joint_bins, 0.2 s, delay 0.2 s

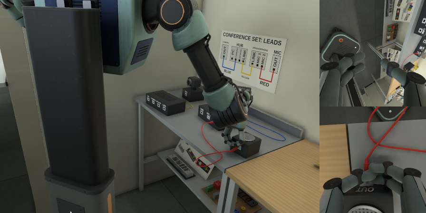R joints 0 31 85 31 -97 -54, 368 -432 44, -20 1 -98, 61 79 -12, 0, tips 0 -3 127, 12 2 129, -12 2 130. L joints -55 111 107 163 -26 89, 374 346 178, 13 -57 -81, 59 -62 52, 30, tips 0 24 146, 12 -23 147, -12 -23 147. Torso joints 896. Base. Camera -600 -439 608, 87 32 -39, 36 -93 3

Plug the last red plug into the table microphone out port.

108 141 145 140 154 141 35 128 116 131 128 138 129 128 138 129 127 129 127 132 128 125 61 128 128 128 128 128 128 128 128 128 128 128 128 128
